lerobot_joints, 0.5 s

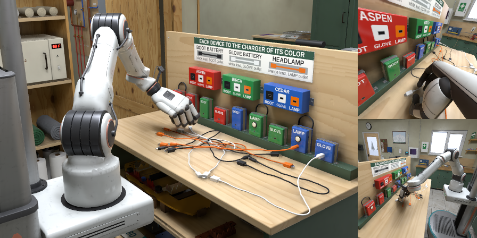R joints -48 43 82 -73 79 134, 648 375 31, 43 12 -90, 29 -96 1, 12, tips 25 43 154, 25 90 156, 9 61 105, -14 57 94, -30 55 84. Torso joints 517. Base. Camera -333 -960 570, 55 78 -30, 81 -58 -2
{"j1.pos": -47.9, "j2.pos": 42.9, "j3.pos": 82.3, "j4.pos": -72.7, "j5.pos": 78.7, "j6.pos": 133.8, "grip.pos": 9, "thumb_x.pos": 24.6, "thumb_y.pos": 42.7, "thumb_z.pos": 154.2, "index_x.pos": 24.6, "index_y.pos": 90.0, "index_z.pos": 156.3, "middle_x.pos": 9.0, "middle_y.pos": 61.3, "middle_z.pos": 105.3, "ring_x.pos": -14.0, "ring_y.pos": 57.2, "ring_z.pos": 94.0, "little_x.pos": -30.2, "little_y.pos": 55.4, "little_z.pos": 84.3, "t1.pos": 516.5, "forward.pos": 0.0, "left.pos": 0.0, "turn_left.pos": 0.0}

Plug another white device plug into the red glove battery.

{"j1.pos": -44.8, "j2.pos": 38.8, "j3.pos": 90.9, "j4.pos": -75.3, "j5.pos": 59.9, "j6.pos": 133.4, "grip.pos": 8, "thumb_x.pos": 24.7, "thumb_y.pos": 42.8, "thumb_z.pos": 154.2, "index_x.pos": 24.6, "index_y.pos": 88.7, "index_z.pos": 156.4, "middle_x.pos": 8.8, "middle_y.pos": 61.2, "middle_z.pos": 104.8, "ring_x.pos": -14.3, "ring_y.pos": 57.4, "ring_z.pos": 94.1, "little_x.pos": -30.6, "little_y.pos": 55.7, "little_z.pos": 84.0, "t1.pos": 516.5, "forward.pos": 0.1, "left.pos": 0.0, "turn_left.pos": 0.0}
